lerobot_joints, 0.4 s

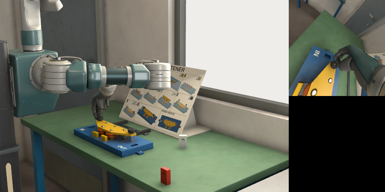R joints 87 27 -99 117 73 -45 15, 398 125 77, 0 1 -100, 17 98 1, 0, tips 14 60 114, 24 64 126, 6 67 126, -10 41 66, -21 40 59. Torso joints 663. Base. Camera -571 -1427 602, 60 76 -23, 78 -62 -2
{"j1.pos": 86.7, "j2.pos": 27.0, "j3.pos": -99.3, "j4.pos": 116.7, "j5.pos": 73.3, "j6.pos": -45.0, "j7.pos": 14.8, "grip.pos": 0, "thumb_x.pos": 13.5, "thumb_y.pos": 59.8, "thumb_z.pos": 113.8, "index_x.pos": 23.9, "index_y.pos": 64.5, "index_z.pos": 125.7, "middle_x.pos": 6.3, "middle_y.pos": 66.8, "middle_z.pos": 125.7, "ring_x.pos": -9.9, "ring_y.pos": 40.5, "ring_z.pos": 66.0, "little_x.pos": -21.1, "little_y.pos": 39.6, "little_z.pos": 59.2, "t1.pos": 663.1, "forward.pos": 0.0, "left.pos": 0.0, "turn_left.pos": 0.0}

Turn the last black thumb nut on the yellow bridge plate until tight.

{"j1.pos": 87.0, "j2.pos": 27.8, "j3.pos": -99.3, "j4.pos": 117.6, "j5.pos": 73.7, "j6.pos": -45.5, "j7.pos": 14.8, "grip.pos": 0, "thumb_x.pos": 15.4, "thumb_y.pos": 43.3, "thumb_z.pos": 124.6, "index_x.pos": 23.2, "index_y.pos": 54.8, "index_z.pos": 126.0, "middle_x.pos": 6.4, "middle_y.pos": 58.4, "middle_z.pos": 125.8, "ring_x.pos": -9.9, "ring_y.pos": 40.2, "ring_z.pos": 65.6, "little_x.pos": -21.5, "little_y.pos": 39.6, "little_z.pos": 58.6, "t1.pos": 663.4, "forward.pos": -0.1, "left.pos": 0.0, "turn_left.pos": 0.0}
